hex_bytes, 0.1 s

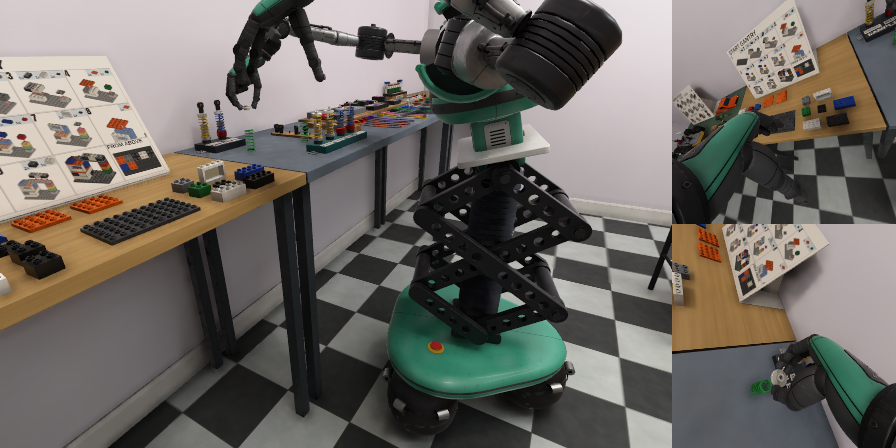R -257 109 1078, -1 100 0, -97 -1 -26, 23, tips 15 26 124, 24 65 126, 7 64 125, -10 41 60, -21 40 55. L -86 21 634, 1 100 1, 99 -1 -11, 96, tips 15 12 123, 21 -106 124, 4 -106 125, -13 -107 122, -28 -104 102. Base. Camera 1042, -1 41 91, 100 3 0

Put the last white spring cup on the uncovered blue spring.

7CC6DF7977FD80579AE9A800800800800800800800800800800800800800800800800800800800800800000800800800800800800800800800800800800800800800800800800
